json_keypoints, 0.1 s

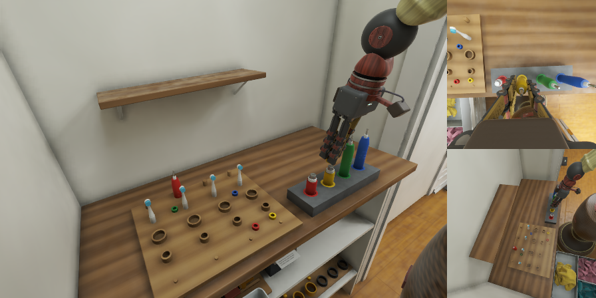R 424 -15 137, 21 -4 -98, -18 -98 0, 24. Base. Camera 220 510 432, 70 -54 -47, -64 -76 -7
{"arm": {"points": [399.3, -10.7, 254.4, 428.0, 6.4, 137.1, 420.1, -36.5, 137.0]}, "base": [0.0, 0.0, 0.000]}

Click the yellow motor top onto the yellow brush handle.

{"arm": {"points": [399.9, -10.5, 251.7, 426.1, -5.4, 134.2, 422.4, -25.0, 134.3]}, "base": [0.0, 0.1, 0.000]}
